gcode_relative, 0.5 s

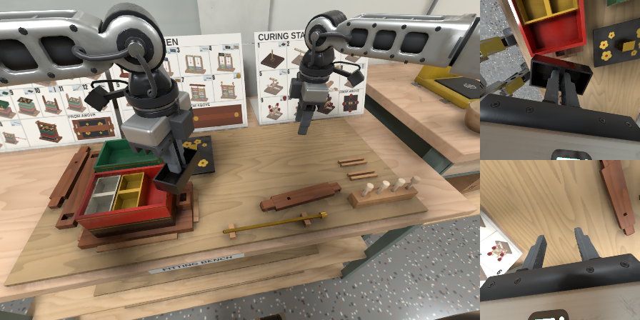R 521 -249 134, 0 0 -100, -97 25 0, 50. L 395 58 169, -1 -1 -100, 90 -44 -1, 7. Base. Head -10 46. Camera 119 -14 447, 68 -12 -72, -17 -98 0

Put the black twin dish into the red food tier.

T2 G91 G1 X2.2 Y55.7 Z-20.4 A0.3 B-0.2 C23.0 S0.2
